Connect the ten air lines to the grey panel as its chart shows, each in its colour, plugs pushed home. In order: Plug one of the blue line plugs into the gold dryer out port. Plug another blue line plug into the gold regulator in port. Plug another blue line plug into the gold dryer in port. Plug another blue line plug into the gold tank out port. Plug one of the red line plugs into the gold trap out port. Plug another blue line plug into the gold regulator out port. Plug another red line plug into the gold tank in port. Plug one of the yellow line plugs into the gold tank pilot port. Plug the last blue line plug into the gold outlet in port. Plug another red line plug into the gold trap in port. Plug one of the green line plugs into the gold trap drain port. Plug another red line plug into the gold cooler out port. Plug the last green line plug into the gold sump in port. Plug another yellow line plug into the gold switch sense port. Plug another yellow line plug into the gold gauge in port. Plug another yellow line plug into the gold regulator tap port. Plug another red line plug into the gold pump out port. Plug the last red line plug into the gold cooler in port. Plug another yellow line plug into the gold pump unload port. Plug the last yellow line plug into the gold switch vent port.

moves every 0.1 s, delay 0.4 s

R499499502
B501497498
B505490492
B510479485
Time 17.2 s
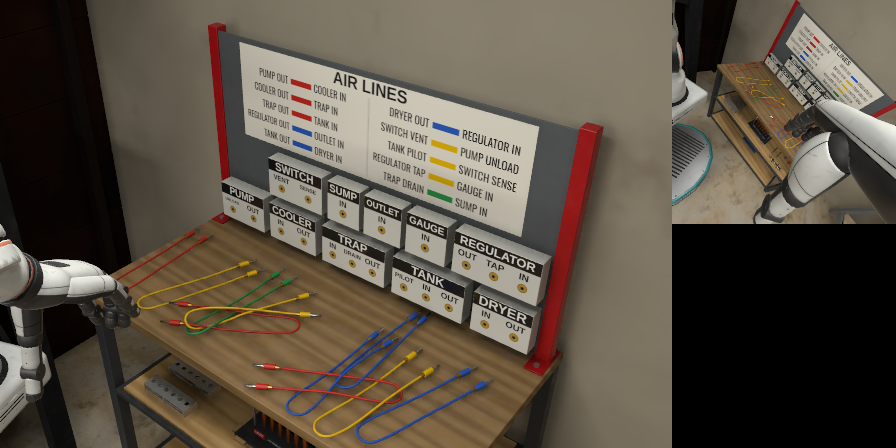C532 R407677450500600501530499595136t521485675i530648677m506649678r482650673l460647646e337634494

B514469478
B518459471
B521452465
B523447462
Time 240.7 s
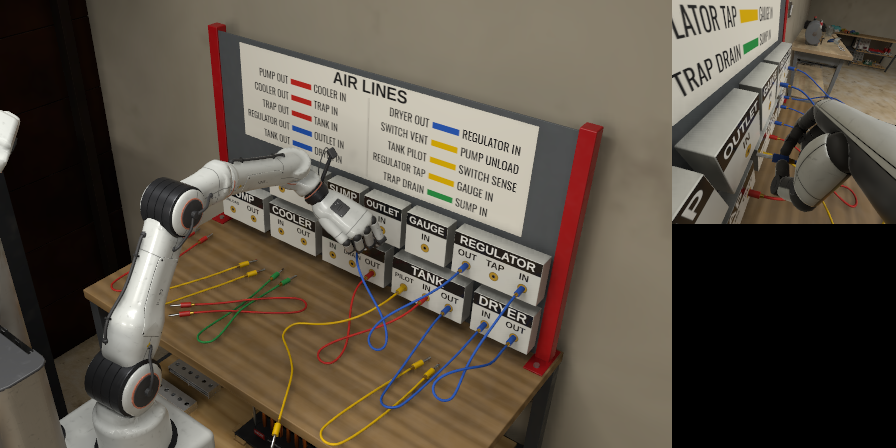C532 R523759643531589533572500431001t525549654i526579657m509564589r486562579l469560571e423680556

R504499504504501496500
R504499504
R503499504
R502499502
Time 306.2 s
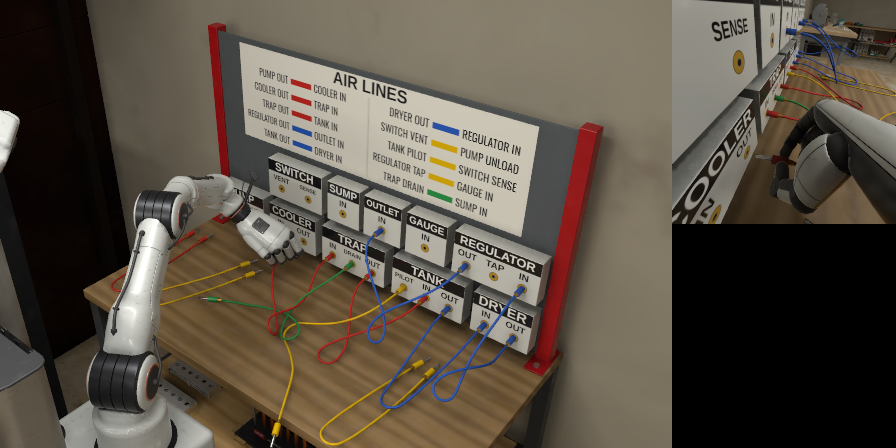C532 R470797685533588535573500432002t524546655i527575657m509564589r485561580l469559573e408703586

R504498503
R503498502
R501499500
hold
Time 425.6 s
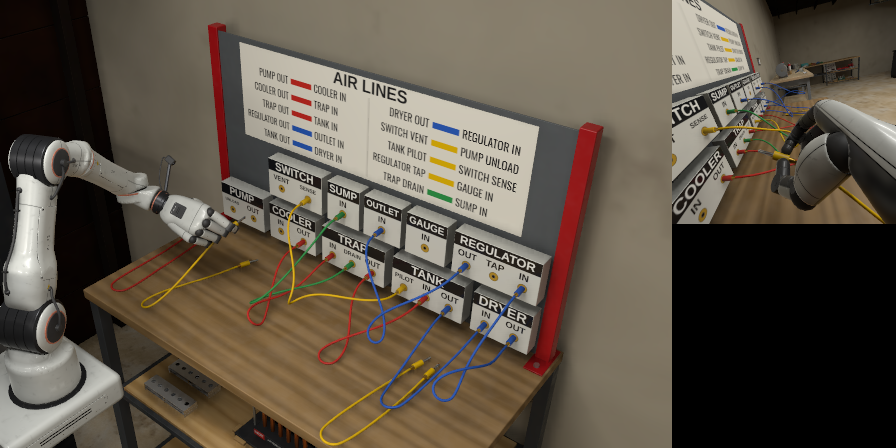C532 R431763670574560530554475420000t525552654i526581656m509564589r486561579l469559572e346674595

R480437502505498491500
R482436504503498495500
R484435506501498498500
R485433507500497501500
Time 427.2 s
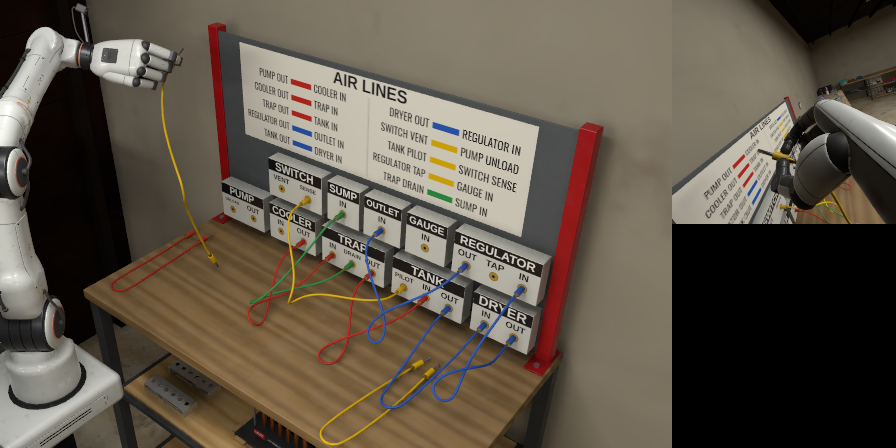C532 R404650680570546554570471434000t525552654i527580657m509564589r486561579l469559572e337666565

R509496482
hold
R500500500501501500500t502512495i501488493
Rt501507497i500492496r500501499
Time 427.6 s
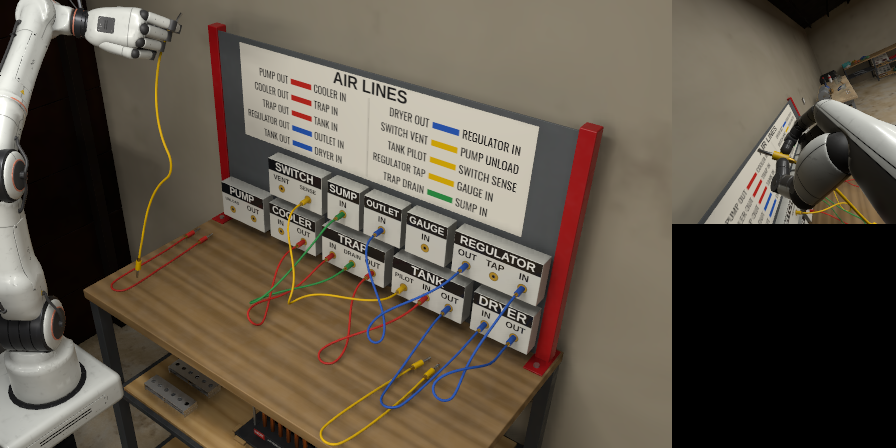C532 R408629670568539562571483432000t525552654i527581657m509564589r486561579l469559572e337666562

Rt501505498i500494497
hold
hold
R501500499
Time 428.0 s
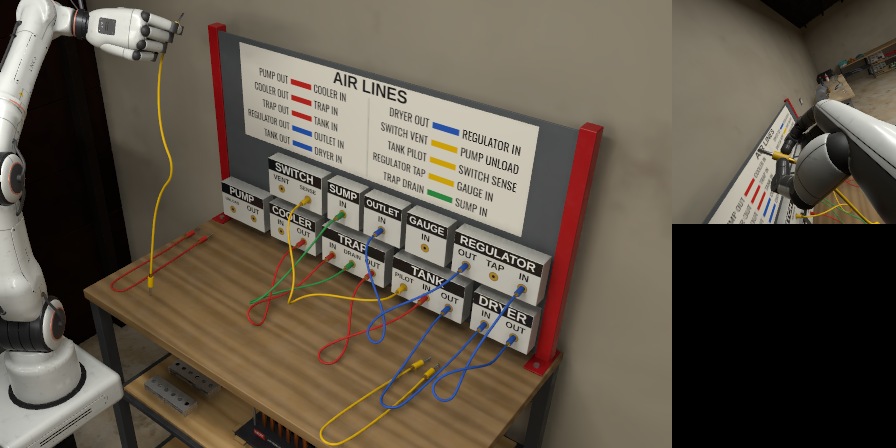C532 R410629668569538562570485431000t525552654i526580657m509564589r486561579l469559572e337666559

hold
hold
R501500498
hold
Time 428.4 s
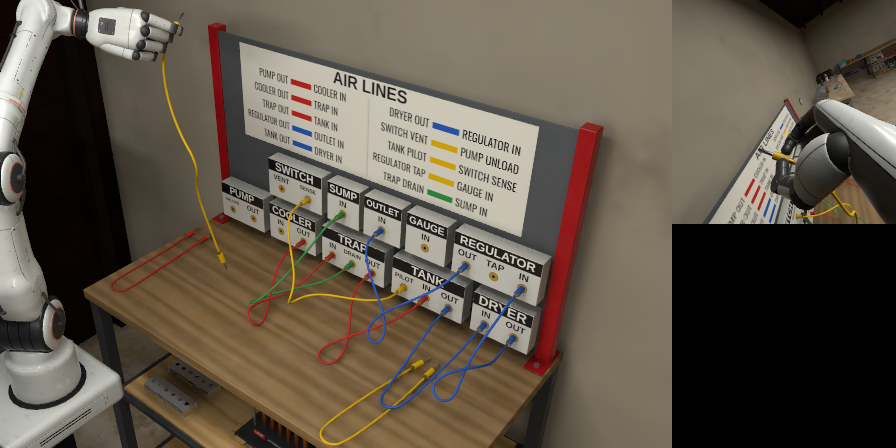C532 R410629668569538561570484430000t525551654i526581657m509564589r486562579l469559572e337666560

hold
hold
hold
hold
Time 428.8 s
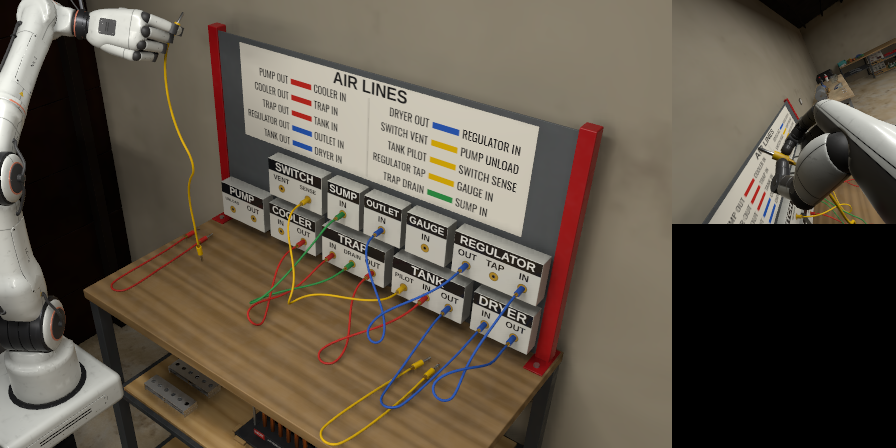C532 R410629668569538561570484430000t525551654i526581657m509564589r486562579l469559572e337666560

hold
hold
hold
hold
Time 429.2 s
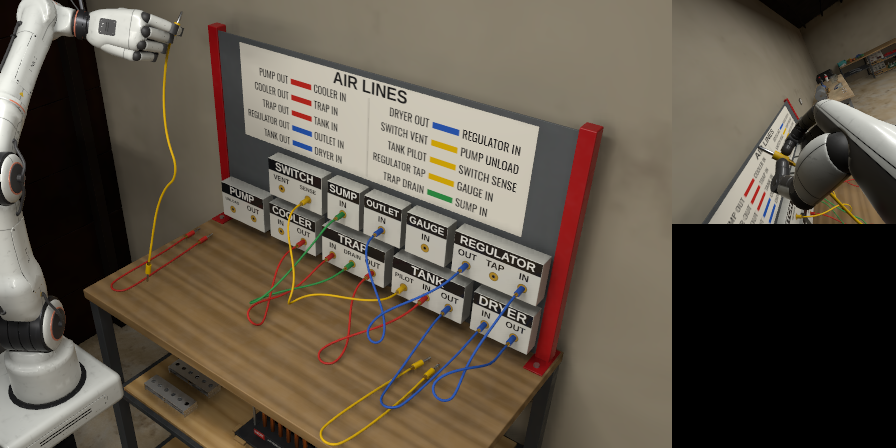C532 R410629667569538561570484430000t525552654i526580656m509564589r486562579l469559572e337666559

hold
hold
hold
hold
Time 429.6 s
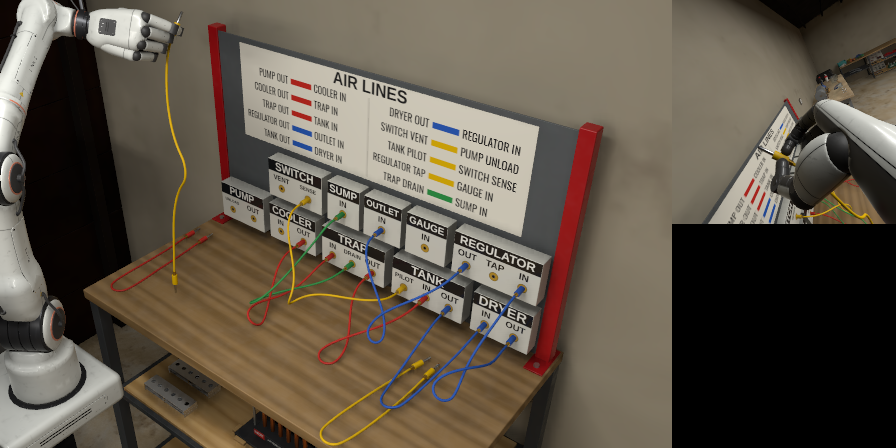C532 R410629668569538561570484430000t525552654i526580656m509564589r486562579l469559572e337666559

hold
R492498487
R484497475
R481495469t501508497i501493497
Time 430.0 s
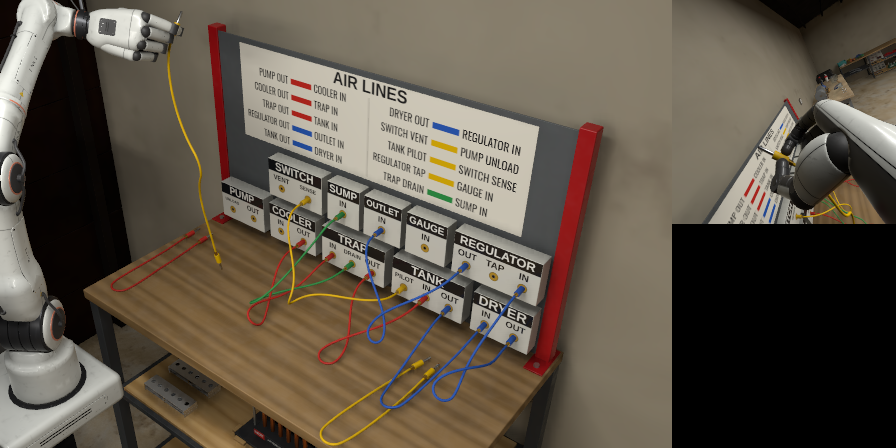C532 R410629668569538561570484430000t525551654i526580656m509564589r486562579l469559572e337666559

R483497471t501509496i501492496
R483497472t502511495i502490495
R483497472t502512494i502489494
R483497471t502513493i503487493
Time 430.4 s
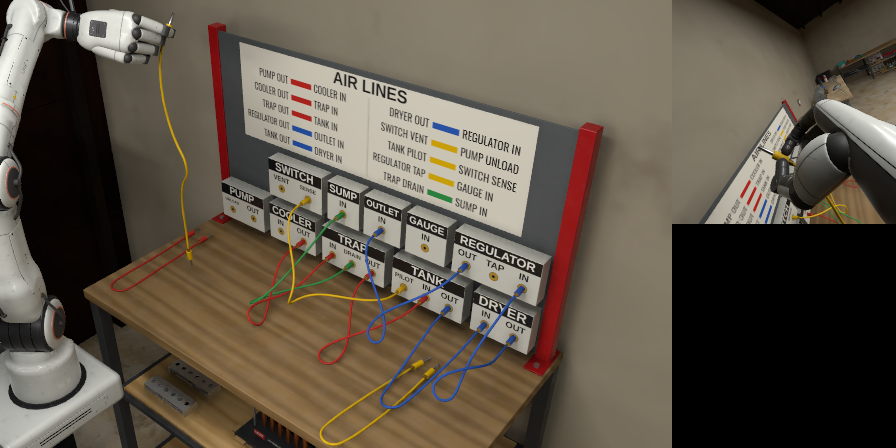C532 R405628661570537561570484430000t525551654i526580656m509564589r486562579l469559572e337666554

R484497473t502515493i503486493
R490498483
Ri502486492
hold
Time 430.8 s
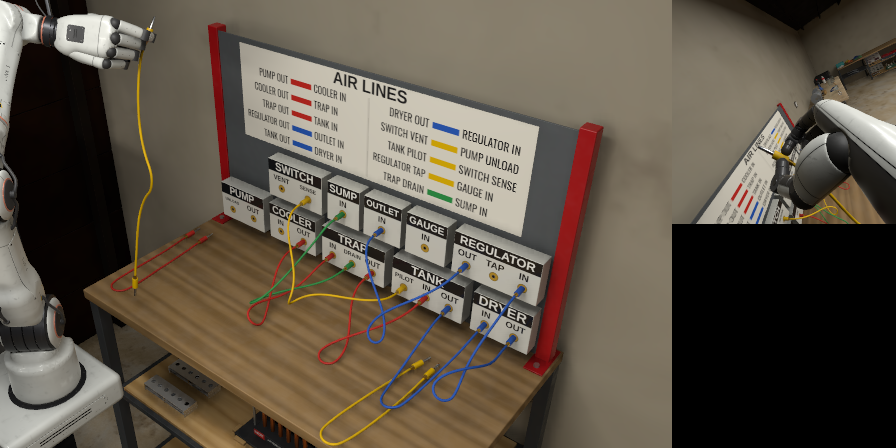C532 R397627648570537562570484430000t526552655i526580657m509564589r486562579l469559572e338667544

Rt501511495i501490494
Rt500506497i500494497
hold
Rt501507497
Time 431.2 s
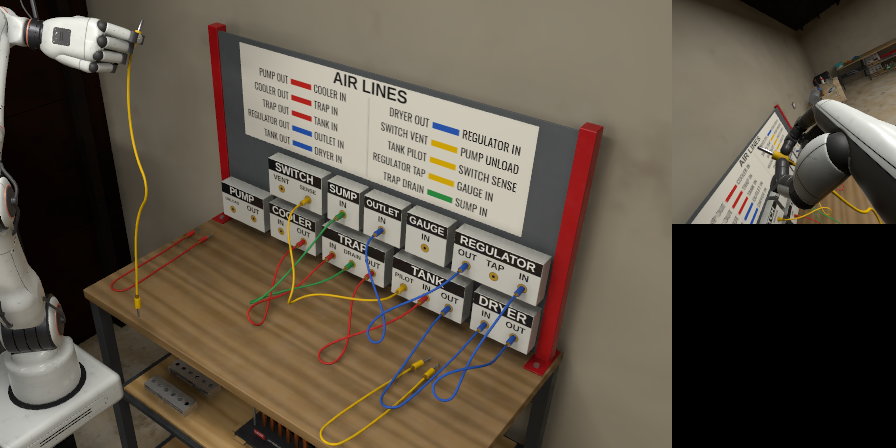C532 R394626643569537562570484430000t526552655i527580657m509564589r486562579l469559572e340668539

B500498500
B500491500
B500480500
B500468501
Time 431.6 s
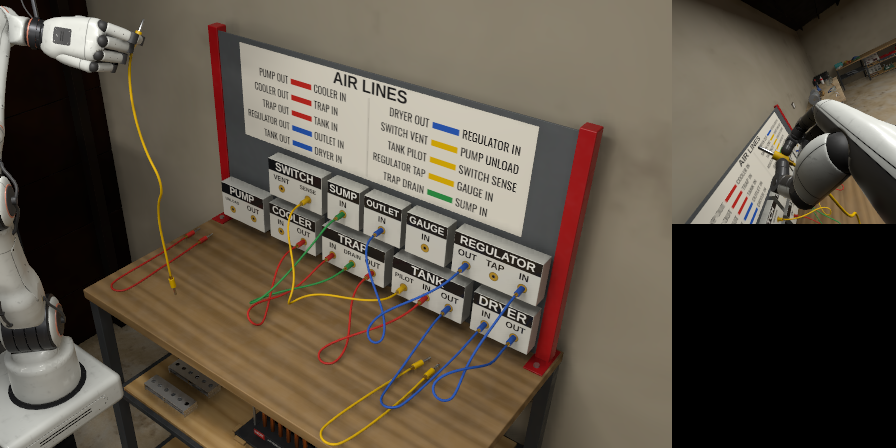C532 R394626643569538561570484430000t525552655i526580657m509564589r486562579l469559572e340668539

B500458501
R502500498 B501450500
Rt501509496i501492496 B501443500
Rt502511495i502490495 B500437501
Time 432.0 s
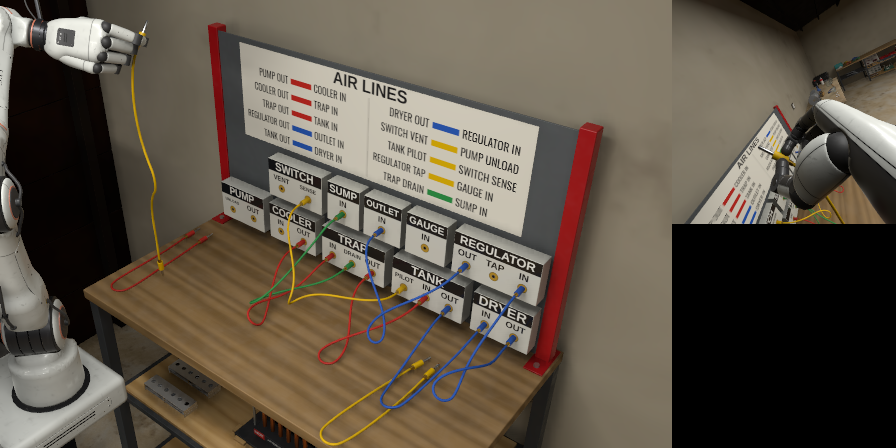C532 R398626640570538561570484430000t526552655i526580657m509564589r486562579l469559572e343668537

Rt502512494i502489494 B500435501
Rt501509496i501492496 B500435501
Rt501507497i501494497 B501437501
B501443501
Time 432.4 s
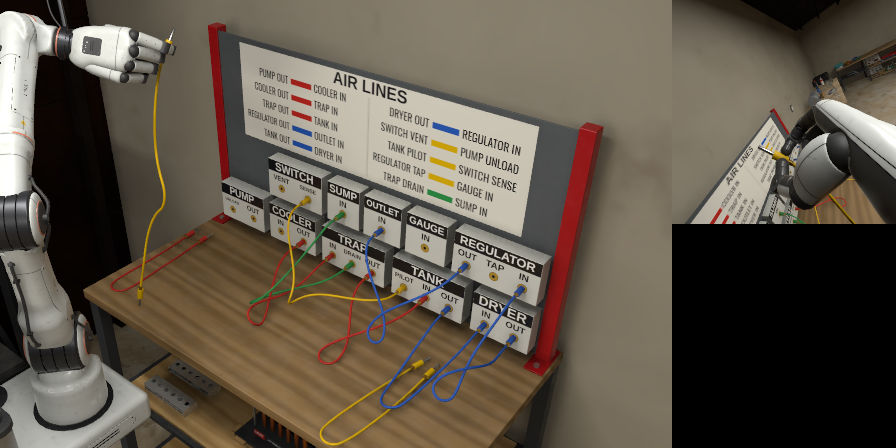C532 R416626626569538561570484430000t526552655i526580657m509564589r486562579l469559572e360668524

B500449501
Rt501509496i501492496 B500458500
Rt501511495i502490495 B500467500
Rt501512494i502489494 B500478500
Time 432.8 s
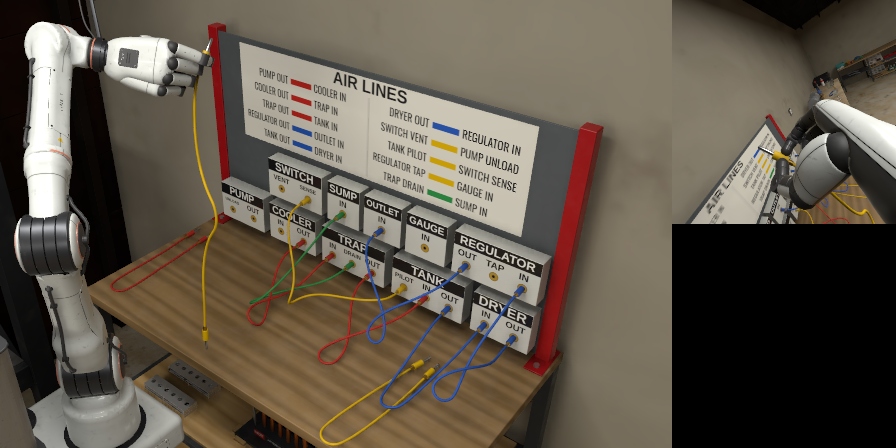C532 R438626608569538562570484431000t526552655i526580657m509564589r486562579l469559572e382668506

Rt502514493i503488493 B500490500
Rt502515492i503486492
hold
hold
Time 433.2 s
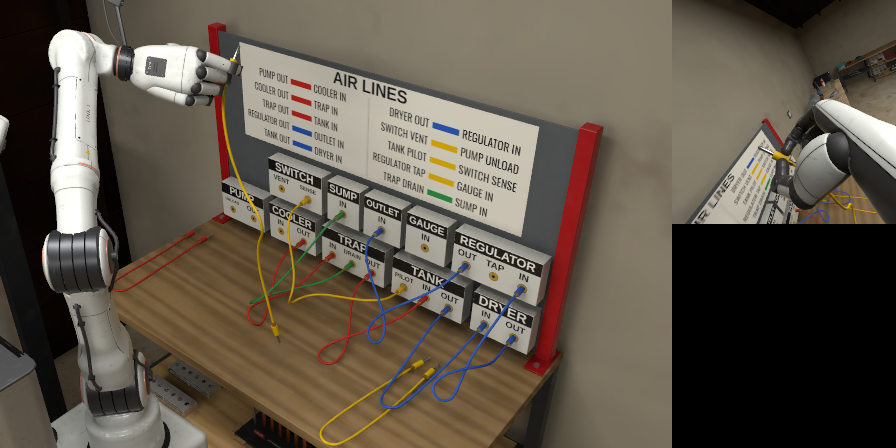C532 R451626598569538562571485431000t525552655i526580657m509564589r486562579l469559572e398668494

hold
hold
hold
hold
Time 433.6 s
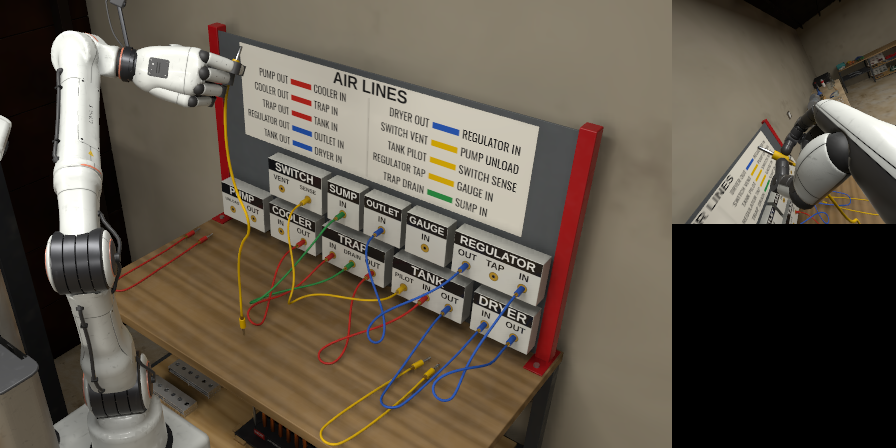C532 R452626597569538562571484431000t526552655i526580657m509564589r486562579l469559572e400668493

hold
hold
hold
hold
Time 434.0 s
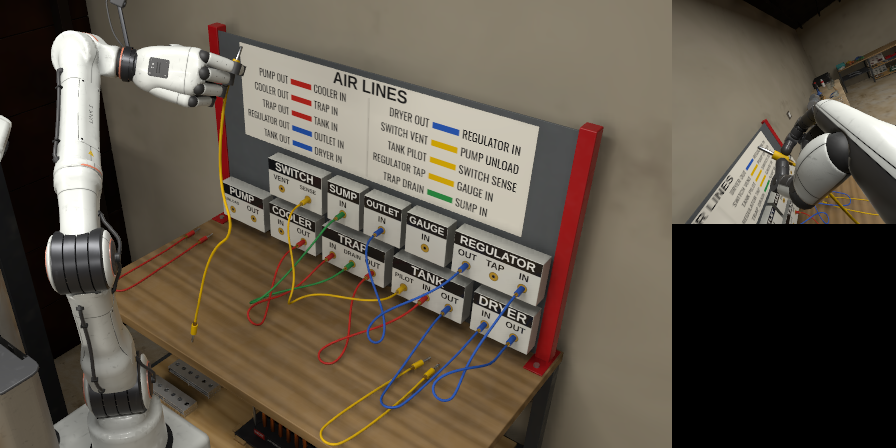C532 R452626597569538562570484431000t526552655i526580657m509564589r486562579l469559572e400668493

hold
hold
R494501506499498500500
R487503514499496500500
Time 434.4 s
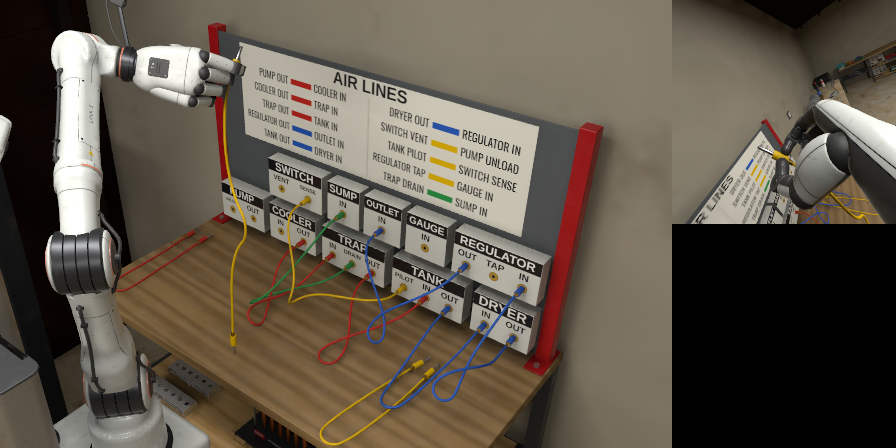C532 R452626597569538562570484431000t526552655i526580657m509564589r486562579l469559572e400668493

R479505524498494500500
R473506531497492499500t502513493i502488493
R469507535496490499500t501512494i501489494
R468508537496489499500t502513493i502488493
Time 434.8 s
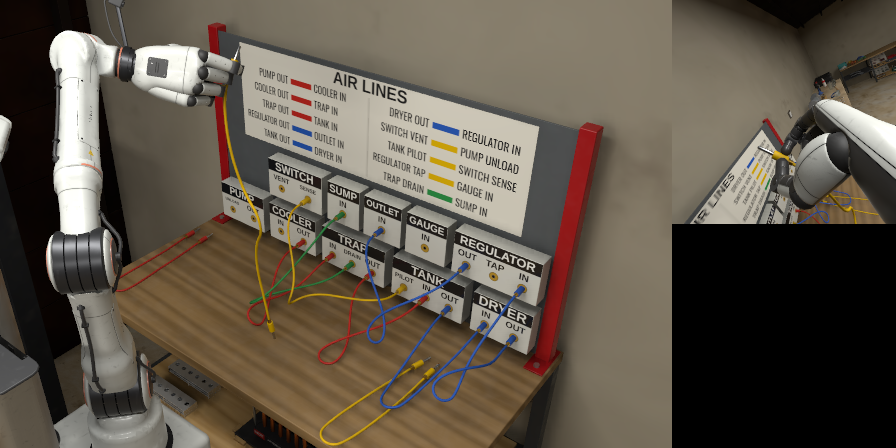C532 R450627599568538563572484432000t526552655i526580657m509564589r486562579l469559572e400668493

R467509539496488499500t502515492i503486492
R466511541496488499500
R465515544495489499500
R468520545493490499500
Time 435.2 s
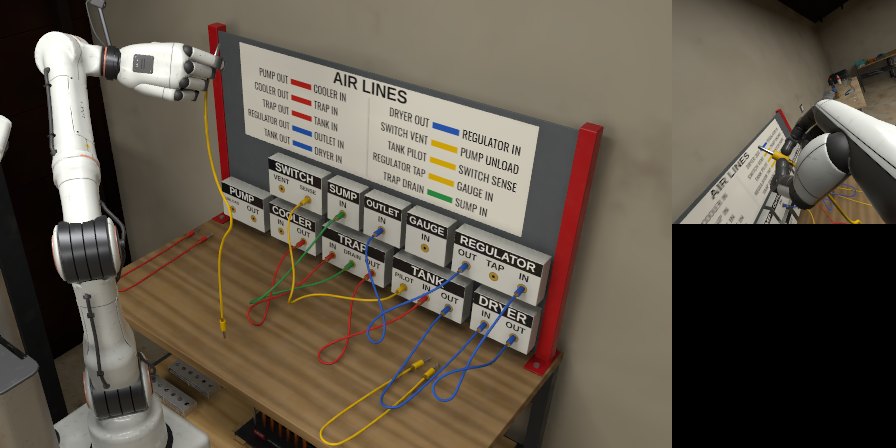C532 R438630613560541569579480442000t526552655i526580657m509564589r486562579l469559572e400667500

R480531542491491498500
R496541534489494498500
R518545516489498499500
R536545499489501499500
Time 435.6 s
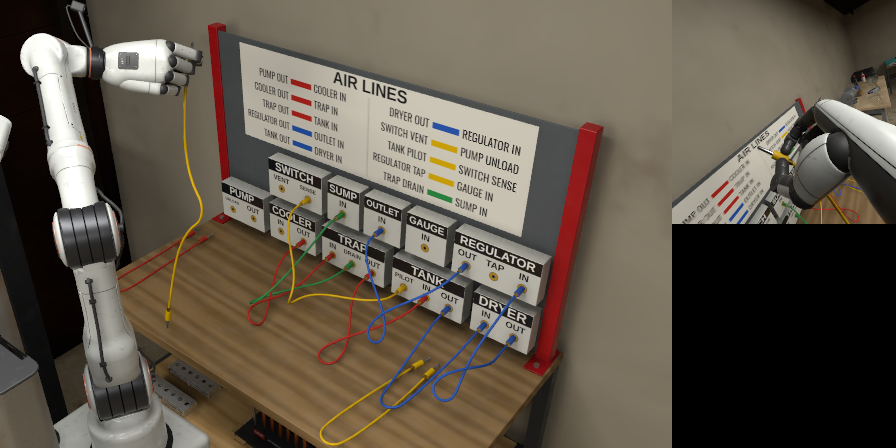C532 R422636632550546573586474457000t526552655i527580657m509564589r486562579l469559572e397666509

R546541486490502501500
R549539482491503502500
R551538479492505503500
R551537478493506504500
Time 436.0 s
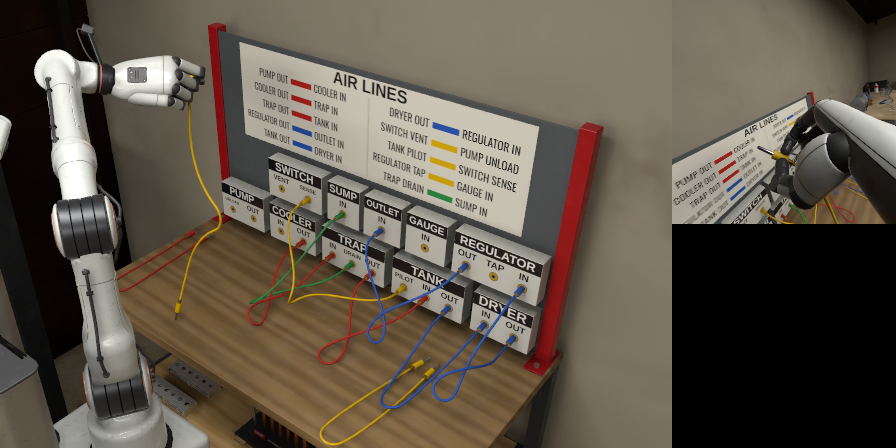C532 R423655644548556568588466466000t526552655i527580657m509564589r486562579l469559572e395666515

R551536477494506505500
R551535477494507505500
R551535477495508506500
R551535478496508506500
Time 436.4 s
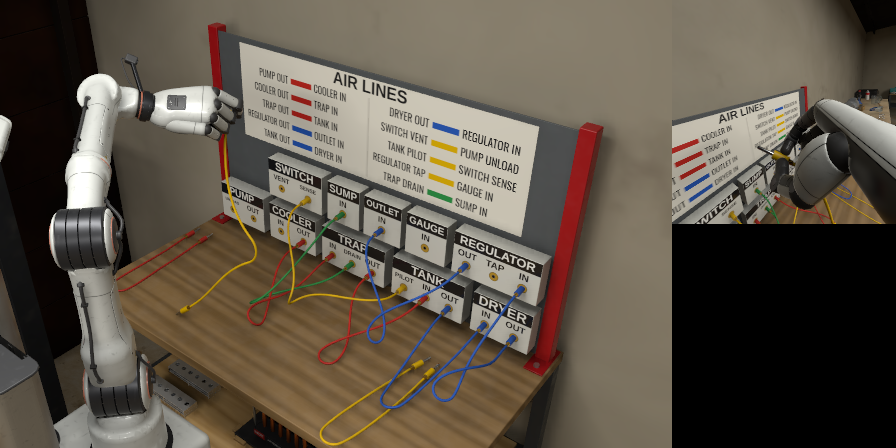C532 R441671637549564559587464467000t526552655i527580657m509564589r486562579l469559572e397666507

R551536478497508506500
R551537479497509507500
R551538479497509507500
R551539481498509507500
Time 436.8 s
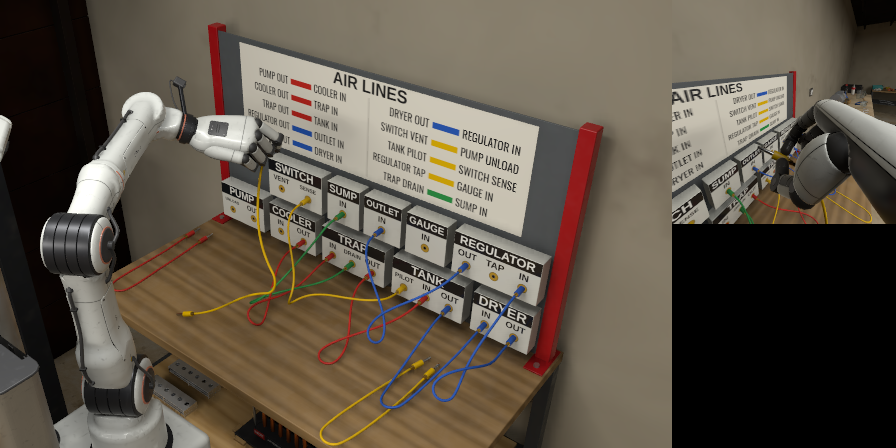C532 R463688628548573549587468462000t526552655i527580657m509564589r486562579l469559572e395667503

R550539482499509507500
R550540483499509507500
R550541485500509507500
R550541487501509507500
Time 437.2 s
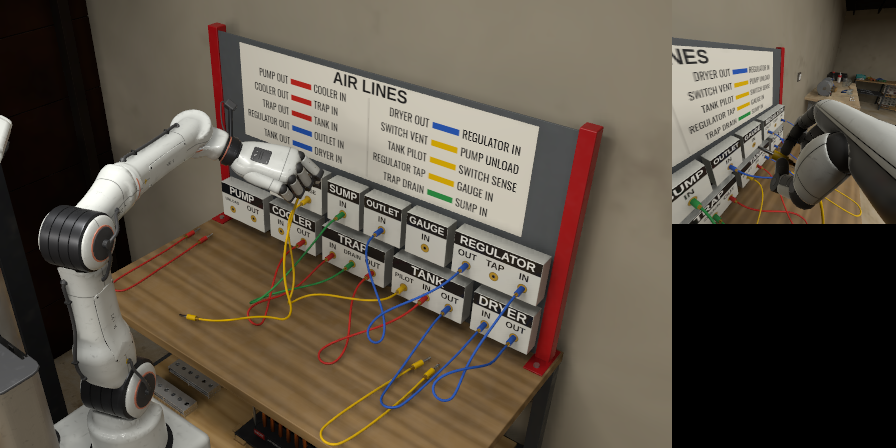C532 R487707619544581539585477453000t526552655i527580657m509564589r486562579l469559572e394666507

R549541490501508506500
R548540492501507505500
R545539496501507505500
R543536500501506504500
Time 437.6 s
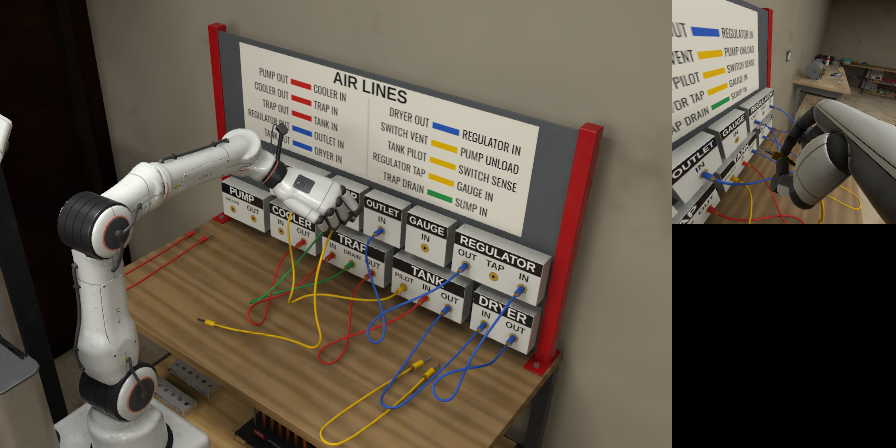C532 R509725612538586534581487442000t526552655i527580657m509564589r486562579l469559572e399666517

R540534505502504503500
R537530510503503502500
R533525516503502501500
R528520521
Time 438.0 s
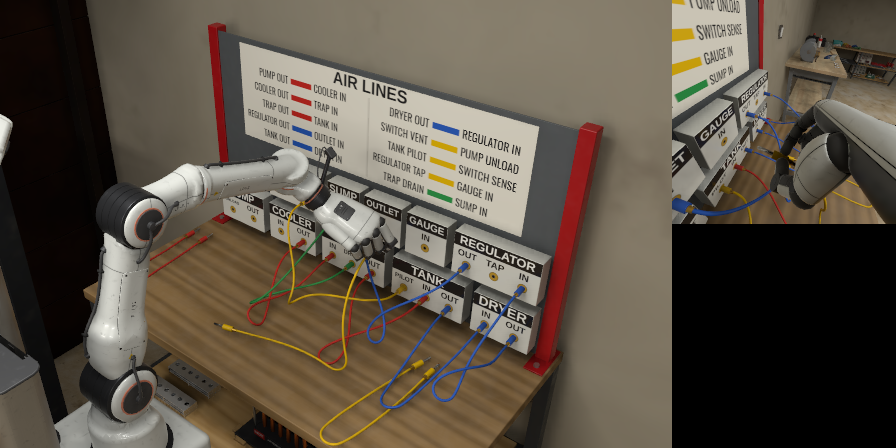C532 R528743611533589532575495434000t526552655i527580657m509564589r486562579l469559572e411669530

R521514520
R514509515
R507502507502500498500
R502499501
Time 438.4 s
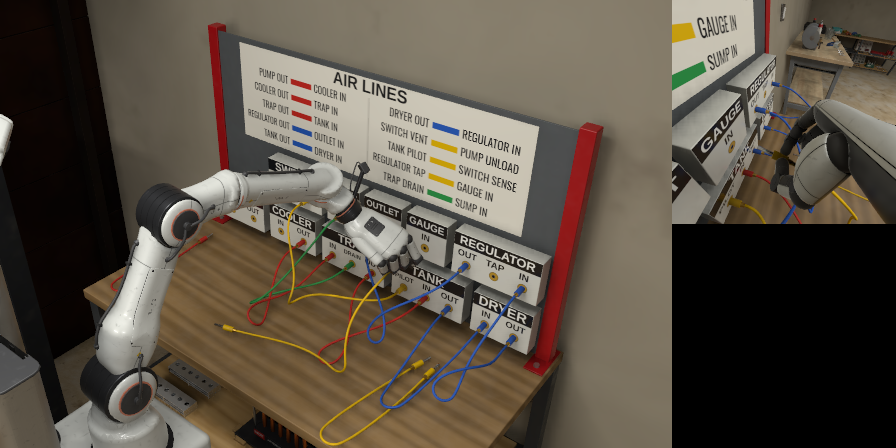C532 R543756617530589533573501432000t526552655i527580657m509564589r486562579l469559572e425676541

hold
Rt502511495i501490495
Rt501507497i500494497
hold
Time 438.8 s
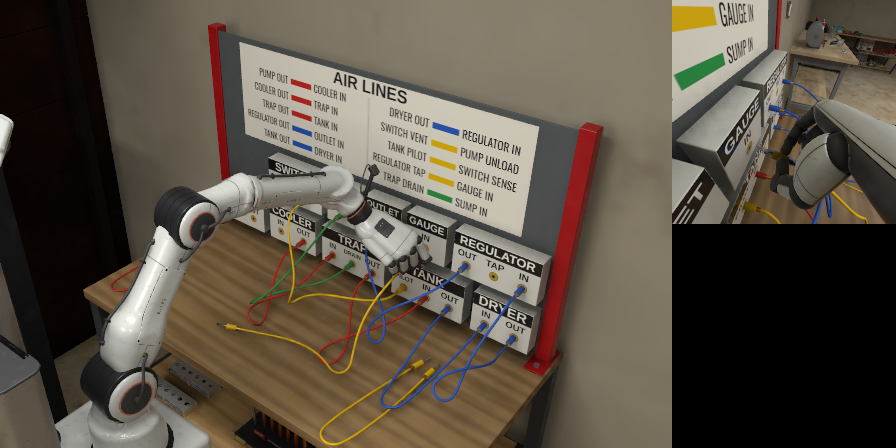C532 R549760623531589534573500432000t526552655i527580657m509564589r486562579l469559572e431681548

R499498499
hold
hold
hold
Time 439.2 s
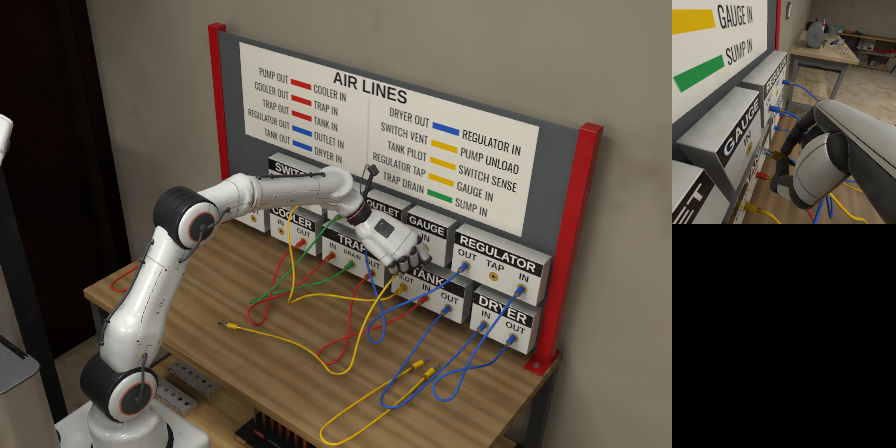C532 R549760623532588534573500432000t526552655i526580657m509564589r486562579l469559572e431681548

R502500502497498503500
R504501504494497505500
R505501505493497506500
R505500505494497506500
R505499505497497504500t501508496
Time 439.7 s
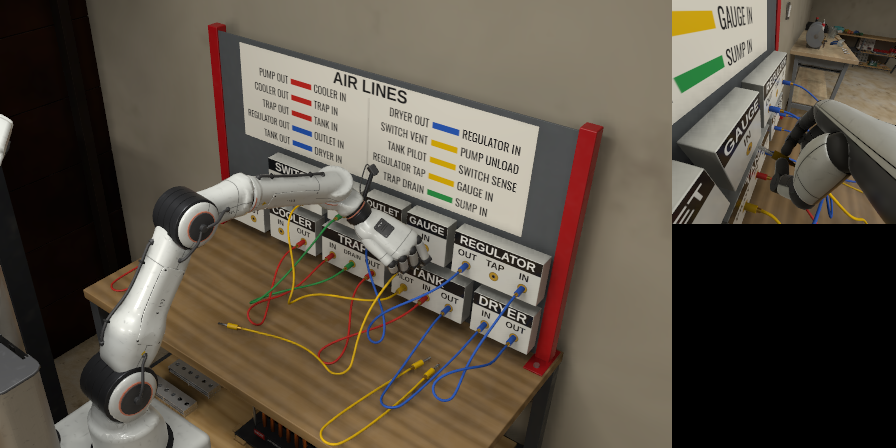C532 R549759623532588534573500432000t526552655i526580657m509564589r486562579l469559572e430681547

R504499505499499501500t501509495i501492496
R502498503t501508496i501493497
hold
Rt501507497i501494497
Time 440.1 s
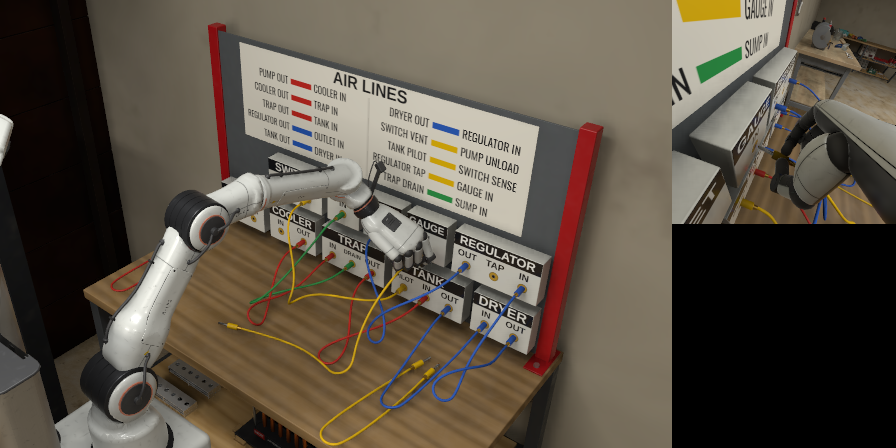C532 R550760625522594527576500435000t526552655i526580657m509564589r486562579l469559572e435686552

hold
hold
R501496501
R502493503
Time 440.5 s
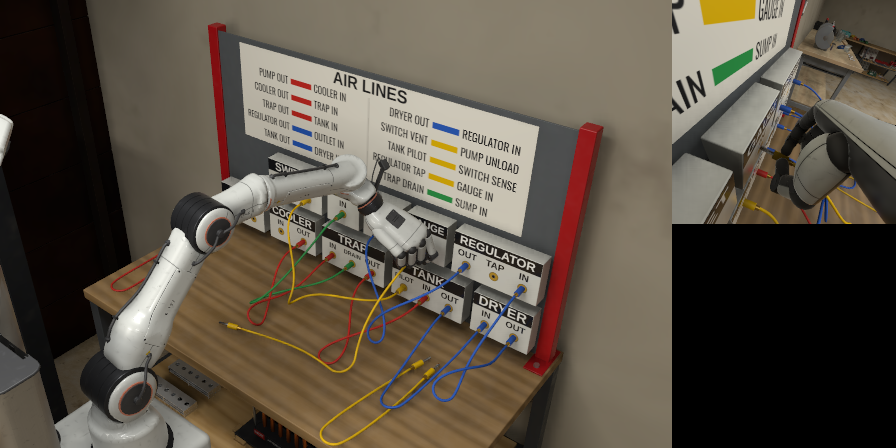C532 R551760626521594526577501436000t526552655i526580657m509564589r486562579l469559572e437688554

R503495504
R504499504
R504501503t502508496
R502501501t502509496i501492496
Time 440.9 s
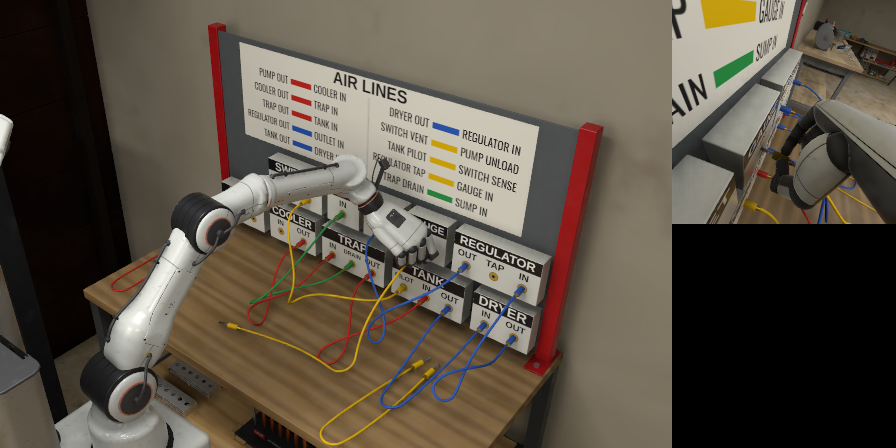C532 R552759627521594526577501436000t526552655i526580657m509564589r486562579l469559572e437688554

R501501501t503511495i502490495
Rt503512494i502489494
Rt503514493i502487493
Rt504515492i503486492
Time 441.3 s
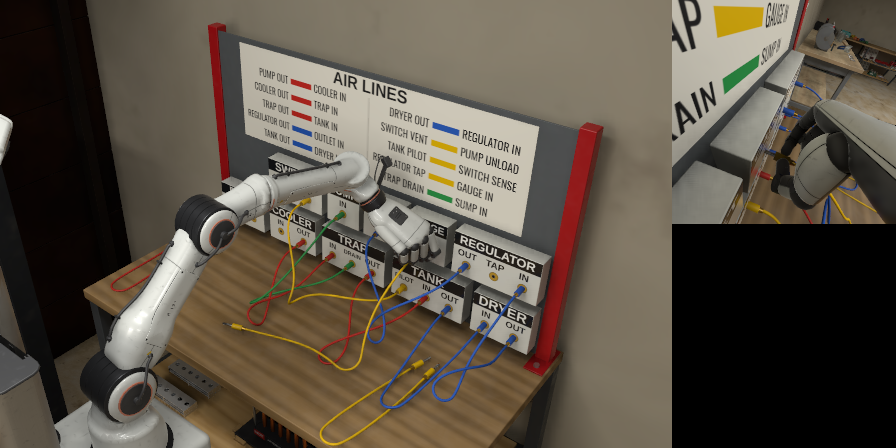C532 R553759628521594526577501436000t525552655i526580657m509564589r486562579l469559572e439690555

Rt504517491i503484491
Rt504519490i504482490
Ri504482489
R502498503t504520489
R503497505
R505498507
R505500506
R506499507
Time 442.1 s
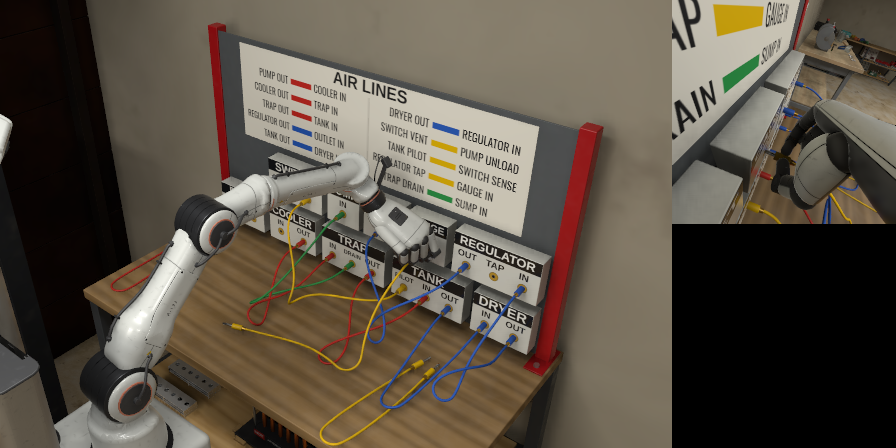C532 R553759628521594526577501436000t525552654i526580657m509564589r486562579l469559572e439690555

R506498508
R507499509t504519490i504481488
R506501508
R504501506
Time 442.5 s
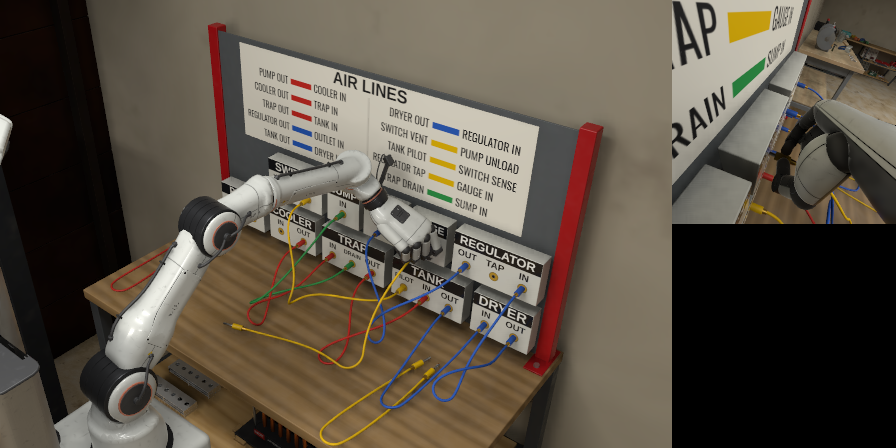C532 R554759630521594526577501436000t524552654i526580657m509564589r486562579l469559572e440692557

hold
hold
hold
R501500502t503510496i502490495
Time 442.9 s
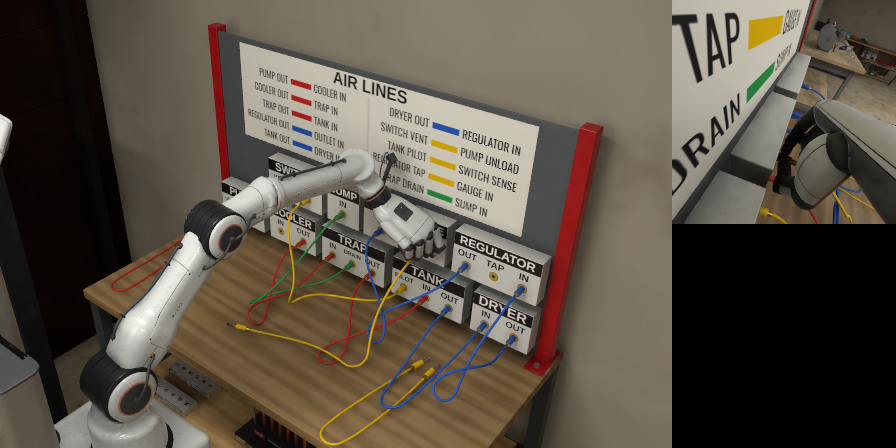C532 R556759632521594526576501436000t523553654i526580657m509564589r486562579l469559572e442695559

R500499500t501500500i500499500
R500499500t500499500i500501500
R499499499t500498500i500502500
R495500494t500497500i500502500
R491499488t500497500i500503500
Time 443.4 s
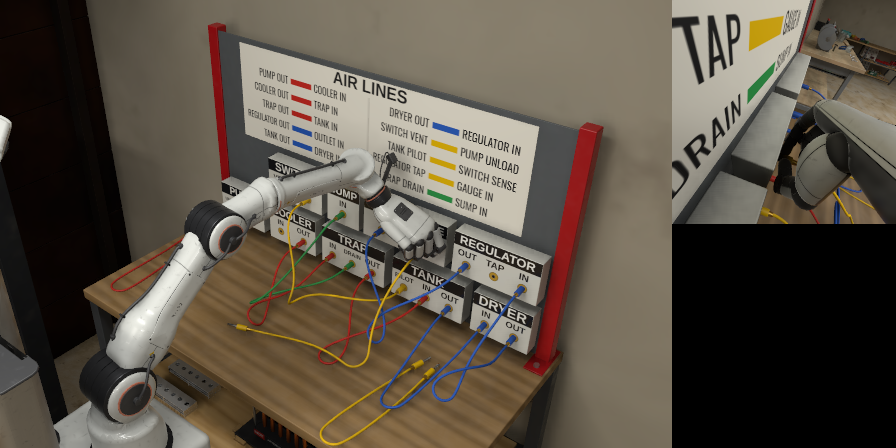C532 R557759632521594526576501435000t521553654i526581657m509564589r486562579l469559572e442695559

R492499490t501494500i498507499m500499506r500498505l501498505
Rt502495500m500499508l500498504
Rt502497501i499503500m499501510r500497510l501497508
Rm499500509r500499506l500499504
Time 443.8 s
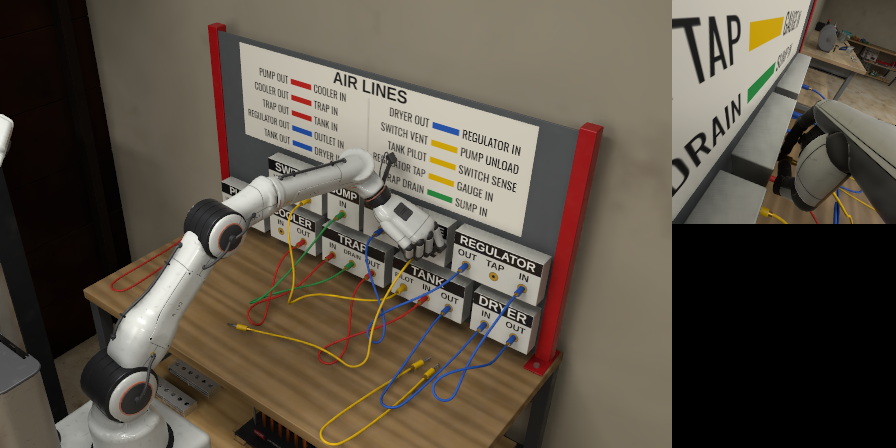C532 R556759632521594526577501436002t522551654i527583657m509564589r486562579l469559572e441693558

R499497498t501498500i500501500m500499507r500500505
R496488495t500492500i499507499m500500503r500500503l501500502
R492478490501500499500t500491500i499508499m500500503r500500503l501500502
R486465484502500498500i499506500l501500502
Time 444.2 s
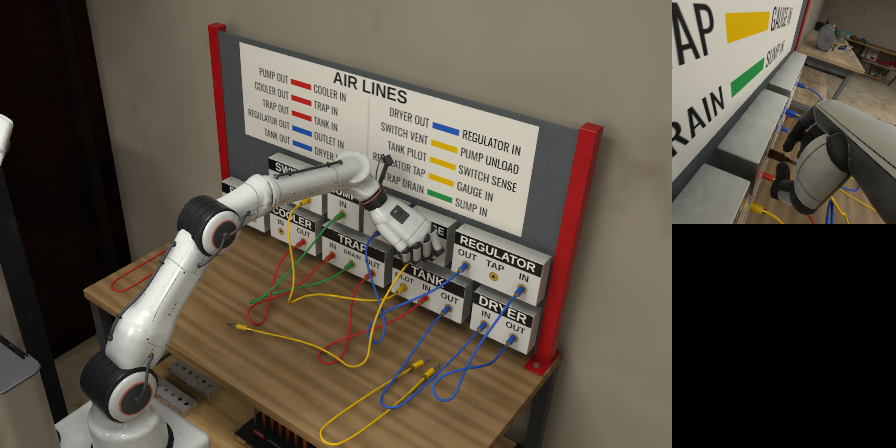C532 R554759629521594526577501436010t523545654i525589656m509563597r486559585l469557577e439691556

R482457480503500497500m500499502r500499502l500500503
R478452478502498496500
R476455478501496495500
R473458479500492493500r500500501
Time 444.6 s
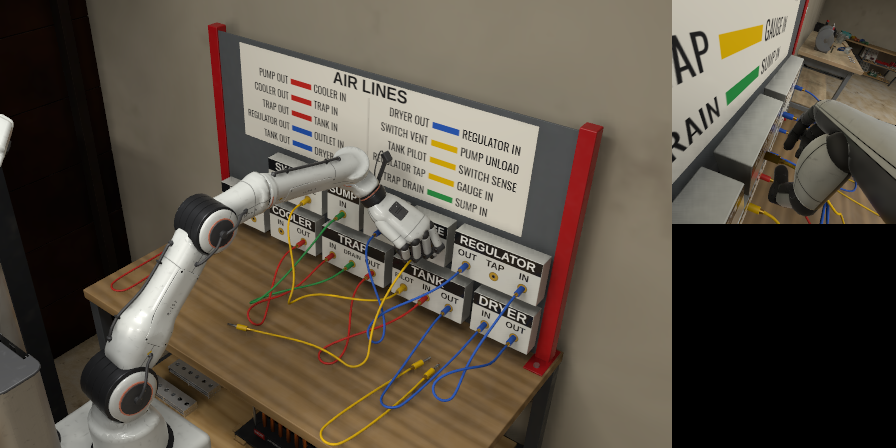C532 R553754628522594527577500436019t524539654i524595656m509563603r486558591l470556581e437688554

R471462479499489491500
R469467481499487490500
R469474483498486489500
R470484486497486490500
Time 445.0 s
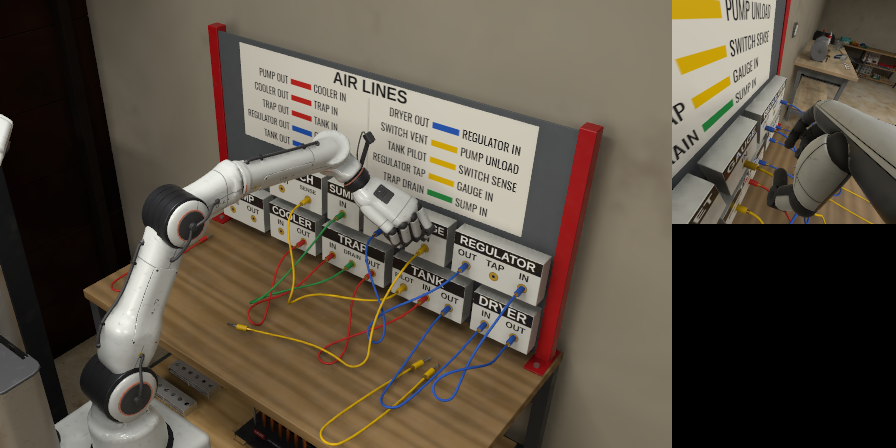C532 R545737620526591531578498438023t524536655i524597656m509562605r486557593l469556584e425676542

R470490489497485491500
R471496491498484491500
R472500492498484492500
R473505493497484493500
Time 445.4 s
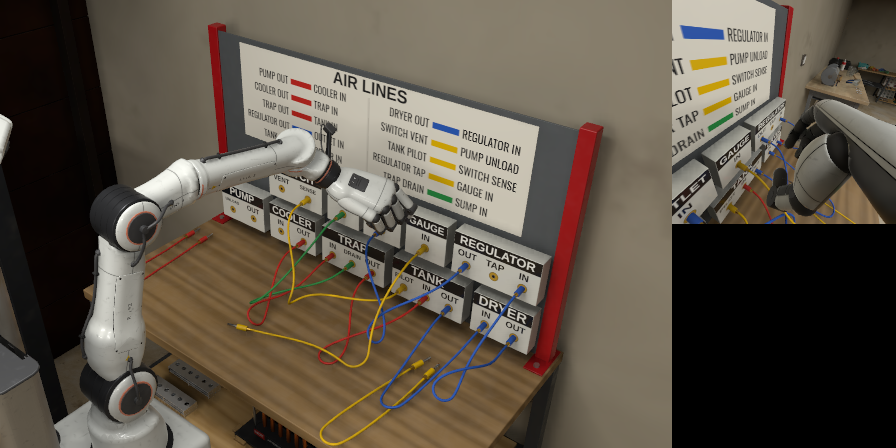C532 R532720611535587536588483455023t524536655i524597656m509562605r486558594l469556584e407667524

R473509495497484493500
R472512497497483493500
R472515498497483494500
R472518498497483495500
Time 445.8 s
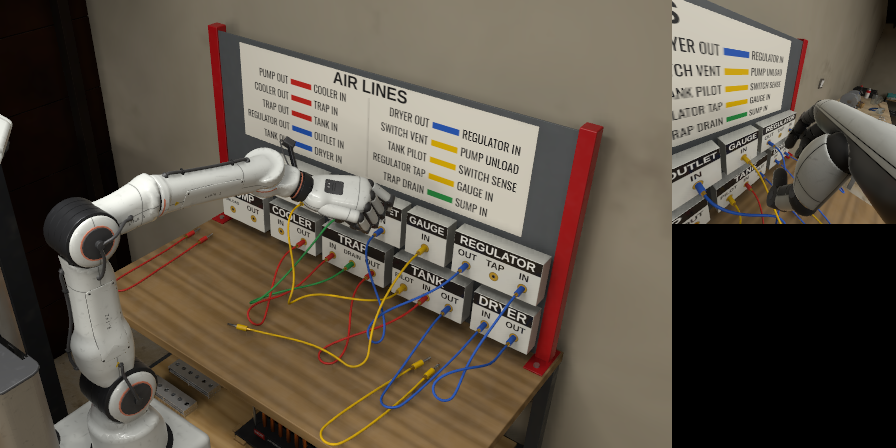C532 R519718607538583541592469477023t524536655i524597656m509562605r486558594l469556584e393666509

R472522499497482496500
R472524500497482497500
R472526501497482498500
R473528503496482499500
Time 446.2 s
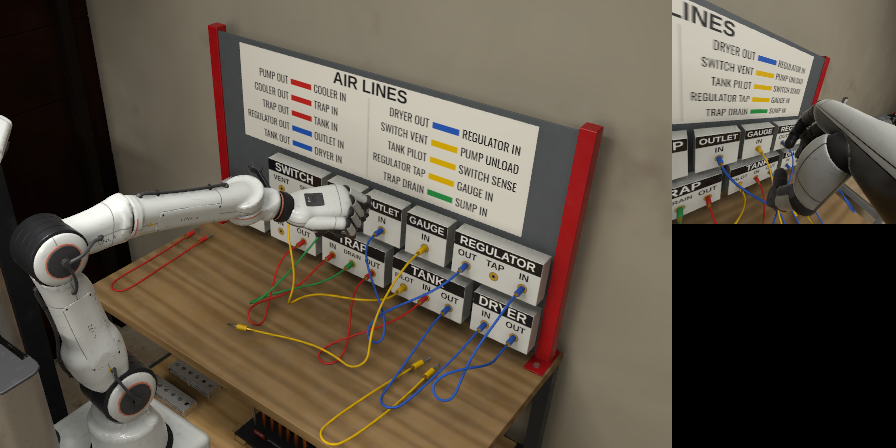C532 R507723606536581546591458502023t524536655i524597656m509562605r486558594l469556584e383668499

R473531504496482501500
R473534504496482502500
R473534504496482503500
R475533505496482504500
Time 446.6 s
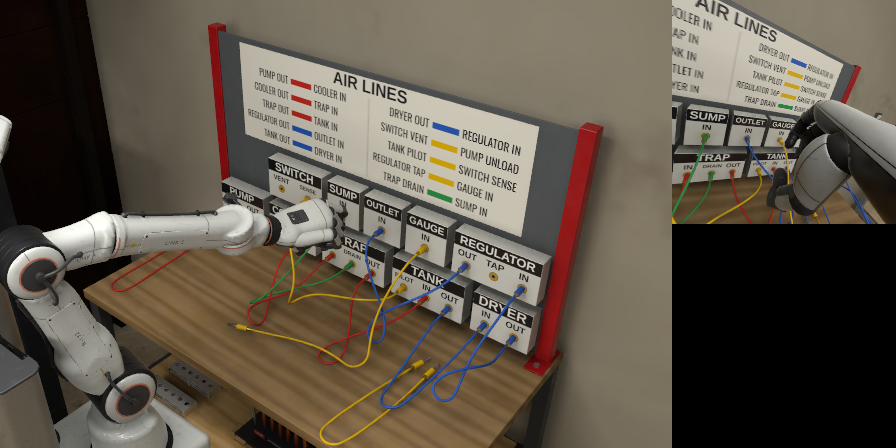C532 R494733606528581551584453529023t524536655i524597656m509562605r486558594l469556584e375670494

R476533506495482506500
R476533506495483507500
R477532506495483508500
R478532506496483509500
